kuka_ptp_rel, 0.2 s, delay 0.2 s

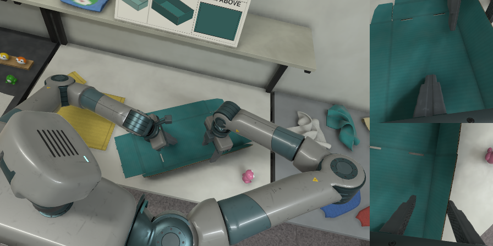R joints 110 58 -119 129 -90 75 -59, 465 -302 819, 0 0 -100, -80 -61 0, 66. L joints 64 11 -83 123 -140 83 53, 478 -154 780, 35 -47 -81, -80 -60 0, 0. Torso joints 586. Base. Camera -39 -209 1745, 54 3 -84, 28 -95 14

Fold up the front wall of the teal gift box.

R: PTP_REL {A1 -0.04, A2 -1.21, A3 0.57, A4 -1.09, A5 0.77, A6 0.10, A7 -0.01}
R: GRIP(65.2)
